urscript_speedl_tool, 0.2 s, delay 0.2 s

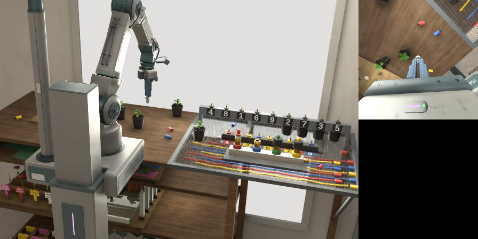R -120 767 2033, 0 100 -1, 45 -1 -89, 7. Base. Camera 962, 1 40 92, 100 -3 0

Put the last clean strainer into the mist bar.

speedl(in_tool([0.122, 0.215, 0.002, 0.00, 0.00, -0.40]), a=5)
rq_move(254)
set_base([0.000, 0.000, 0.00])
